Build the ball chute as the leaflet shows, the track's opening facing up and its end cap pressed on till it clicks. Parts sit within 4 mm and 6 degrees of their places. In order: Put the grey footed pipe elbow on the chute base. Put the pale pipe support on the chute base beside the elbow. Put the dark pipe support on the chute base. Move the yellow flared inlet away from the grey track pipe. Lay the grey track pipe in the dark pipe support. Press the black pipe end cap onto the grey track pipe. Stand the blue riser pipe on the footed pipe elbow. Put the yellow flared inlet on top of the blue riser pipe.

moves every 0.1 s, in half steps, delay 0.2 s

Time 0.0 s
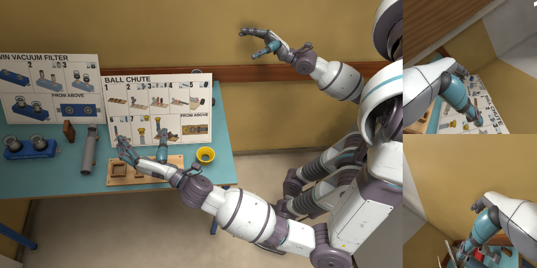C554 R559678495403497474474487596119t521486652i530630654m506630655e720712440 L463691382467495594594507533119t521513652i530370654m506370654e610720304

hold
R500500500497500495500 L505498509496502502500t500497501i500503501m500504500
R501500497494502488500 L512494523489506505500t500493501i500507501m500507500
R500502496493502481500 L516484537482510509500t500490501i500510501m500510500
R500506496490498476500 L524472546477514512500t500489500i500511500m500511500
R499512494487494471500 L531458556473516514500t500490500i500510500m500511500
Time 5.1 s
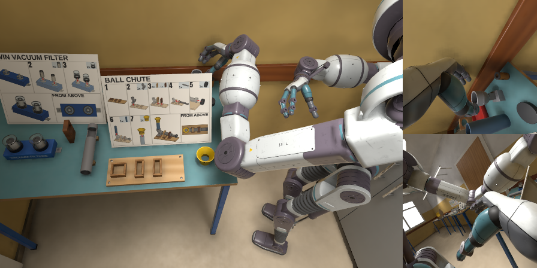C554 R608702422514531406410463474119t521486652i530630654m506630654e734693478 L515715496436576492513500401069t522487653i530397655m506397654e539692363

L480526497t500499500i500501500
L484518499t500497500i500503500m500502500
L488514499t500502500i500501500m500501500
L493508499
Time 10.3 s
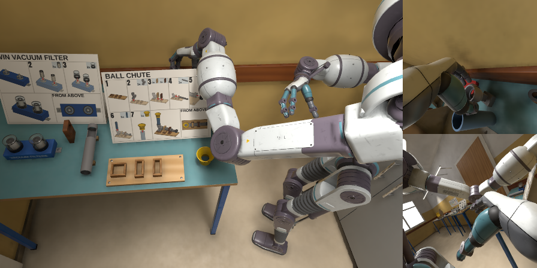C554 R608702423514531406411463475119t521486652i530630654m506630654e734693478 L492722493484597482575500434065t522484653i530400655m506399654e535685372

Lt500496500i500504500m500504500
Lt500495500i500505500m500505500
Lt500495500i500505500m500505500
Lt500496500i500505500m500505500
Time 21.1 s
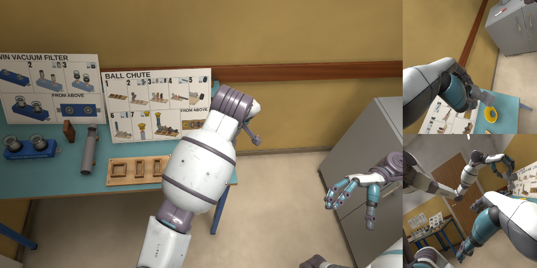C554 R624702323458531415412463530119t521486652i530630654m506630654e759693296 L537678386483597516434500425041t522474653i530414655m506413654e482665265

B504510495
B504510495
B503510495
B503510495
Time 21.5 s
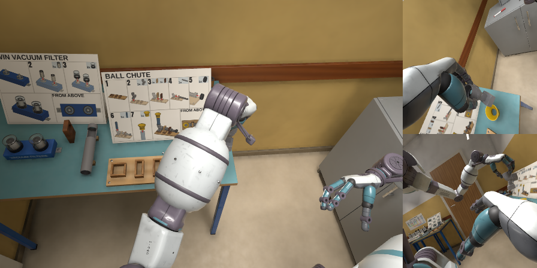C554 R620702323457531415412463532119t521486652i530630654m506630654e754693293 L534678386483597516433501426041t522474653i530414655m506413654e477665267

B503509495
B503508495
B503508496
B503508496
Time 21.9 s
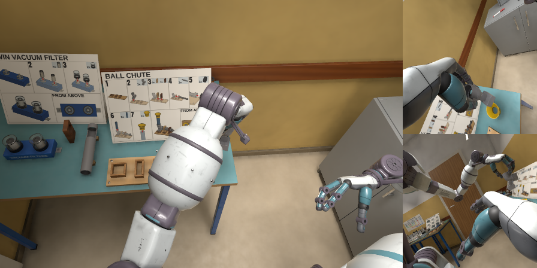C554 R616702322455531416413463533119t521486652i530630654m506630654e750693290 L532678387483597516432501427041t522474653i530414655m506413654e473665268

B503507496
B502506497
B502505498
B502504498
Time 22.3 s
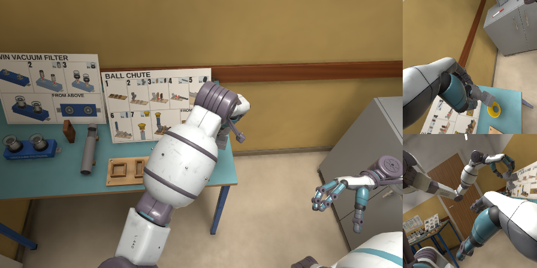C554 R614702321454531417413463534119t521486652i530630654m506630654e747693289 L530678387483597516431501428041t522474653i530414655m506413654e470665269

B502504498
B501503498
B501502499
hold
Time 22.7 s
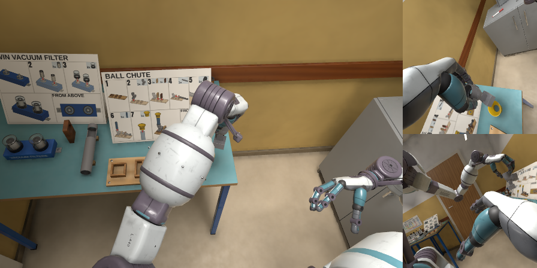C554 R612702321454531417414463534119t521486652i530630654m506630654e746693288 L528678388484597517431501428041t522474653i530414655m506413654e468665270

hold
hold
hold
hold
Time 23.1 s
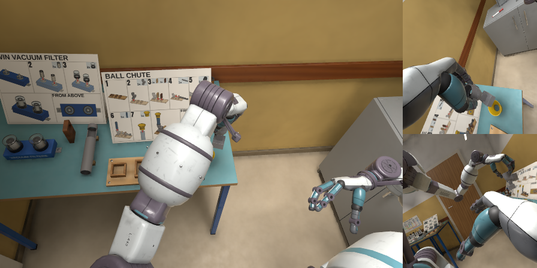C554 R612702321454531417414463534119t521486652i530630654m506630654e745693288 L528678388484597517431501428041t522474653i530414655m506413654e468665270

hold
Lt500485497i499511497
hold
hold
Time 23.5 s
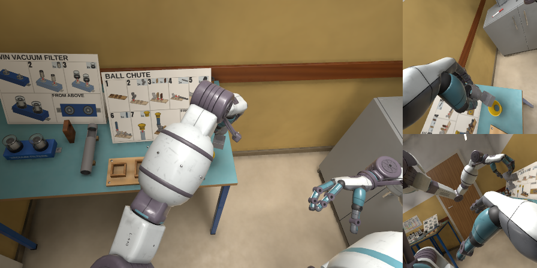C554 R612702321454531417414463534119t521486652i530630654m506630654e745693288 L528678388484597517431501428041t522474653i530414655m506413654e468665270

hold
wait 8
E496500
Lt502484497m501505498 E479501
E451502
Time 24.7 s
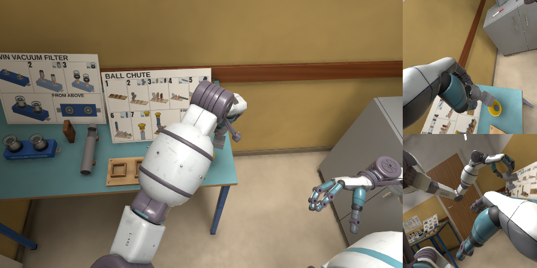C554 R612702321454531417414463534119t521486652i530630654m506630654e745693288 L528678388484597517431501428041t521475653i530414654m506413654e468665270

E418503
E388504
E365504
E351505
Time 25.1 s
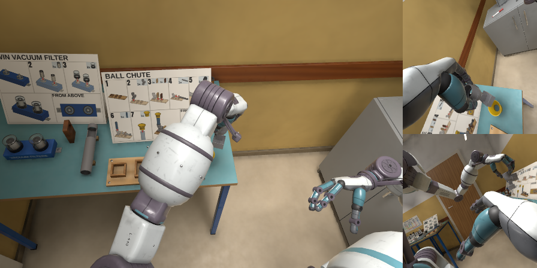C554 R612702321454531417414463534119t521486652i530630654m506630654e745693288 L528678388484597517431501428041t521475653i530414654m506413654e468665270

E347505
E353505
E370505
E395504
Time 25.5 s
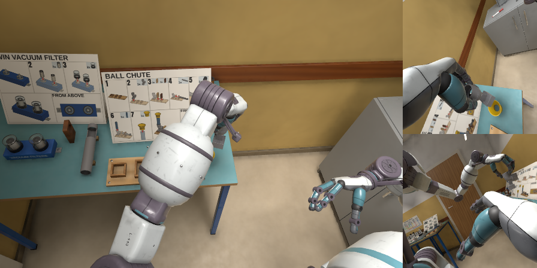C554 R612702321454531417414463534119t521486652i530630654m506630654e745693288 L528678388484597517431501428041t521475653i530414654m506413654e468665270

E429502
hold
hold
hold
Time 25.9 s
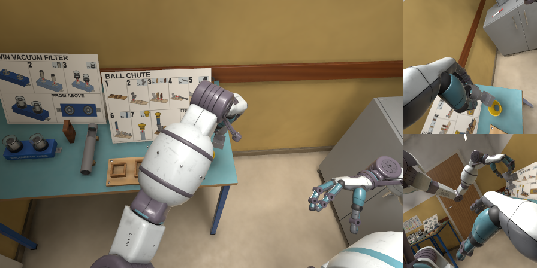C554 R612702321454531417414463534119t521486652i530630654m506630654e745693288 L528678388484597517431501428041t521475653i530414654m506413654e468665270

hold
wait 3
E504500
E520499
E546498
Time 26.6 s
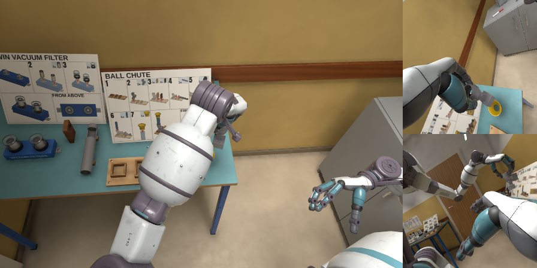C554 R612702321454531417414463534119t521486652i530630654m506630654e745693288 L528678388484597517431501428041t521475653i530414654m506413654e468665270

E577496
E606495
E630493
E649492
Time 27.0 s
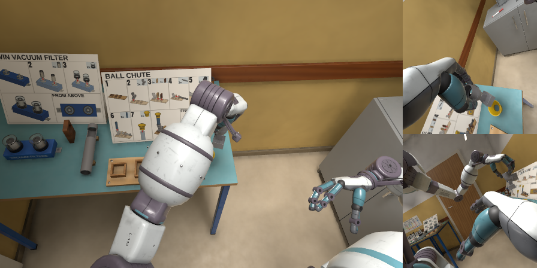C554 R612702321454531417414463534119t521486652i530630654m506630654e745693288 L528678388484597517431501428041t521475653i530414654m506413654e468665270

E661491
E665491
E660491
E648492
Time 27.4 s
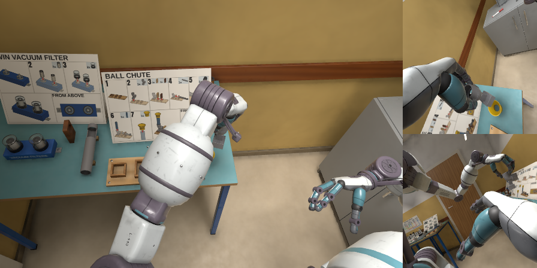C554 R612702321454531417414463534119t521486652i530630654m506630654e745693288 L528678388484597517431501428041t521475653i530414654m506413654e468665270

E629493
E605495
E575496
hold
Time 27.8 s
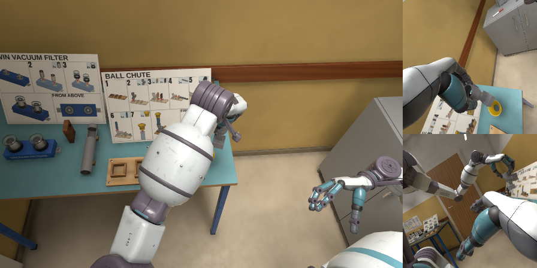C554 R612702321454531417414463534119t521486652i530630654m506630654e745693288 L528678388484597517431501428041t521475653i530414654m506413654e468665270

hold
hold
hold
hold
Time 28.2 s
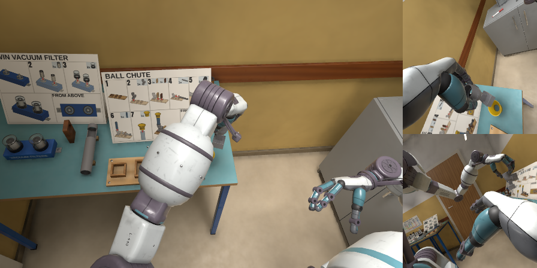C554 R612702321454531417414463534119t521486652i530630654m506630654e745693288 L528678388484597517431501428041t521475653i530414654m506413654e468665270

Lt503483497m500504499
hold
hold
B503504500
B507511500
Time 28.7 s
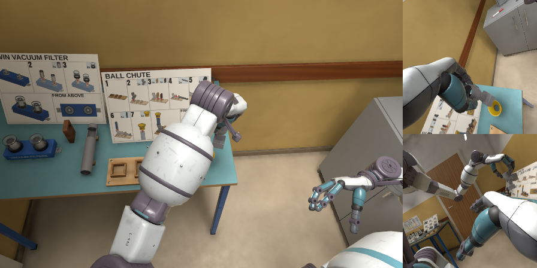C554 R612702321454531417414463534119t521486652i530630654m506630654e745693288 L528678388484597517431501428041t522475653i530414654m506413654e468665270

B512518500
B516525499
B519530499
B521532499
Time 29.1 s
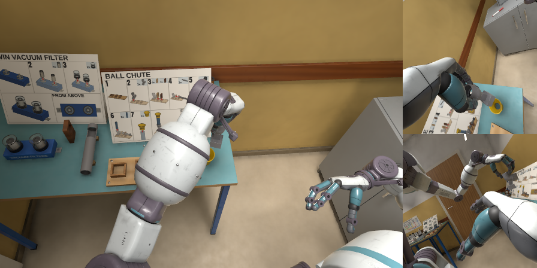C554 R608702322453531417414463535119t521486652i530630654m506630654e741693288 L524678388483597517431500428041t522475653i530414654m506413654e463665271

B521533500
B521533499
B520531499
B518527499
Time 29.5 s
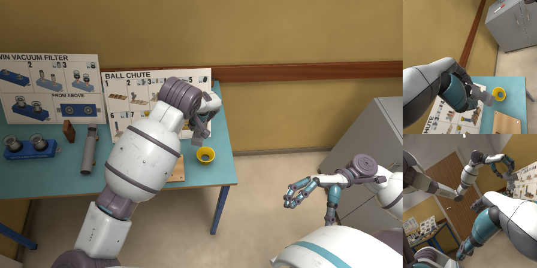C554 R589702323454531417414463535119t521486652i530630654m506630654e720693290 L505678390484597517430501428041t522475653i530414654m506413654e442665273

Lt501484497 B514522500
B510516500
B506509500
B502504498
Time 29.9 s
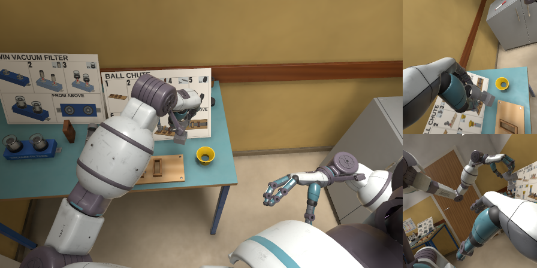C554 R575702325454531417414464535119t521486652i530630654m506630654e708693291 L492679392484597517430501428041t522475653i530414654m506413654e431665274

B500505493
B500511484
B501518476
B502524468
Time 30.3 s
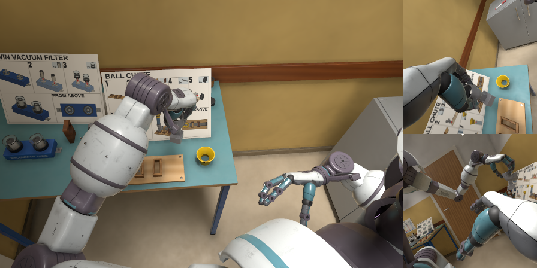C554 R574702325452531418414463536119t521486652i530630654m506630654e706693287 L492678393484597517429500429041t522475653i530414654m506413654e428665277

B503529462
B504533457
B504534455
B504534454
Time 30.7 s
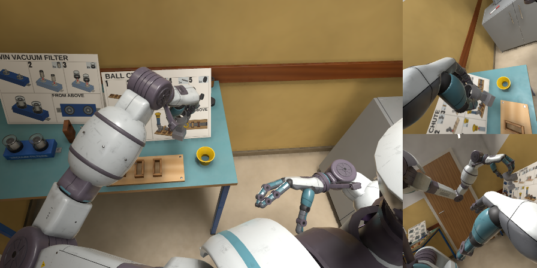C554 R568702320444531423418463545119t521486652i530630654m506630654e695693268 L493678397486597518423500437041t522475653i530414654m506413654e418665289

B503534454
B503532457
B503529461
B502525467
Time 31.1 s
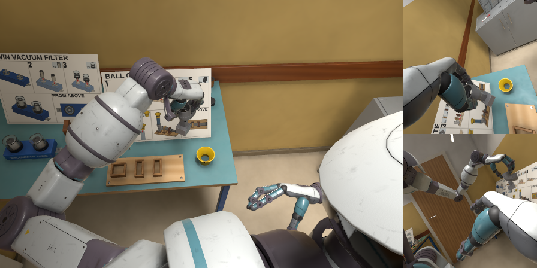C554 R561702317434531432425463556119t521486652i530630654m506630654e679693248 L497678402488597520415500448041t522475653i530414654m506413654e407665306

B502519474
B501513482
B500507491
hold
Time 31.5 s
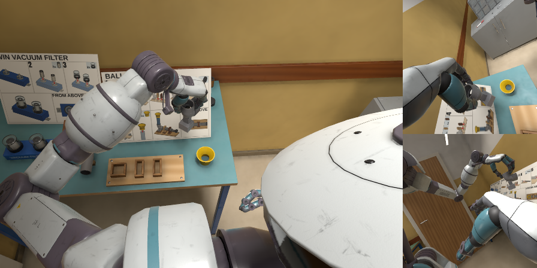C554 R555702314428531438431464562119t521486652i530630654m506630654e669693236 L499678406490597521410501456041t522475653i530414654m506413654e402665317

hold
hold
Lt500484497
hold
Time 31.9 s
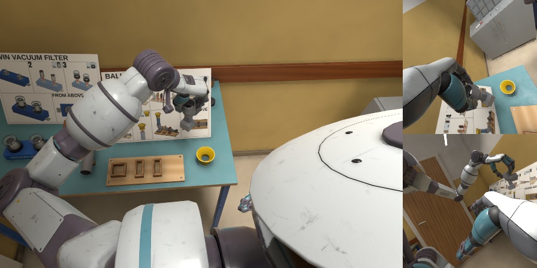C554 R555702314427531439431463563119t521486652i530630654m506630654e668693236 L500678406490597521410501457041t522475653i530414654m506413654e402665317

hold
hold
hold
L490508493506504505500
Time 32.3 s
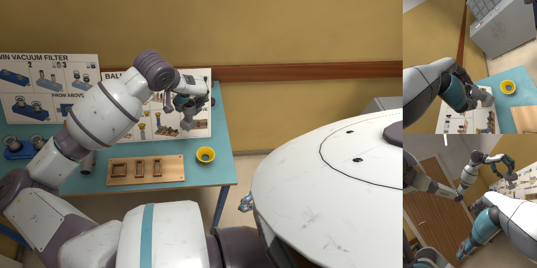C554 R555702314427531439431463563119t521486652i530630654m506630654e668693236 L500678406491597521410501457041t521475653i530414654m506413654e402665317

L473520487513508510500
L453534478515514511500
L437544471513524510500
L421554466509530509500
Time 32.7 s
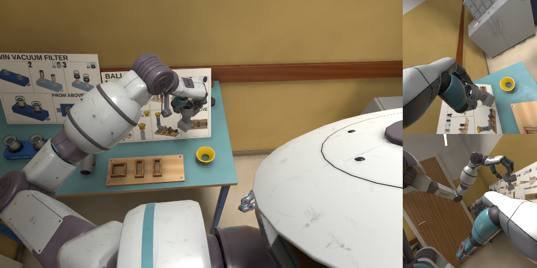C554 R555702314427531439431463563119t521486652i530630654m506630654e668693236 L496681405487595528408499461041t521475653i530414654m506413654e397664310

L413556464507534510500
L409552464504536511500
L409546464500536509500
L408540462495536506500
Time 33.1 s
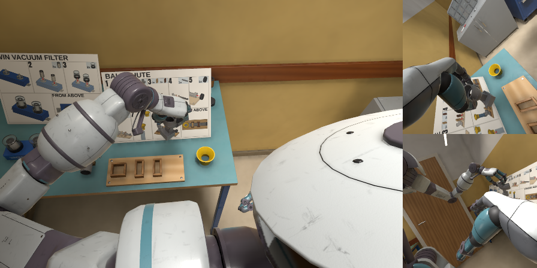C554 R555702314427531439431463563119t521486652i530630654m506630654e668693236 L479692398488592537402494483041t521475653i530414654m506413654e385657292

L404536460493538506500
L400532460490536502500
L400530460487534500500
L403528462486530498500
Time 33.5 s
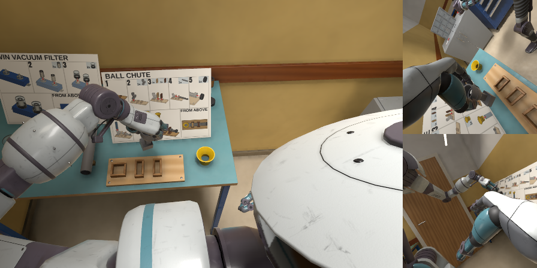C554 R555702314427531439431463563119t521486652i530630654m506630654e668693236 L459701389495592538401490511041t521475653i530414654m506413654e378646279

L411528468486526496500
L427528473485520495500
L444528478485516495500
L466524488486512496500t502484497i500510498
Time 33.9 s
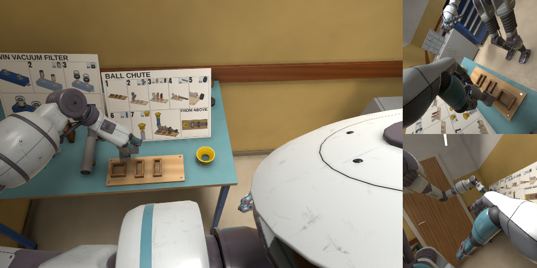C554 R555702314427531439431463563119t521486652i530630654m506630654e668693236 L439707381505595530406495533041t521475653i530414654m506413654e376642274

L484518497488508497500
hold
L500502500
hold
